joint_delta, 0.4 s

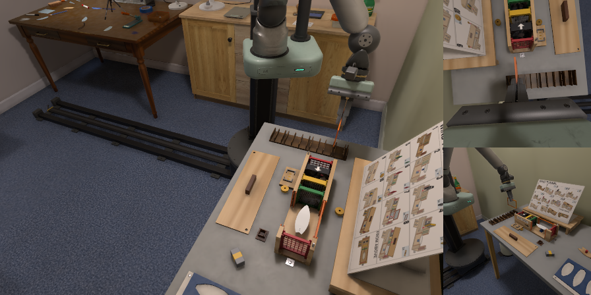R joints -1 33 28 112 122 -38 -84, 550 159 135, 34 -16 -93, -41 -91 0, 2. Torso joints 459. Base. Camera 1229 -146 671, -73 -6 -68, -2 100 -6

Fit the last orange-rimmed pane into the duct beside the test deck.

R565524506404548476361498 B500500500
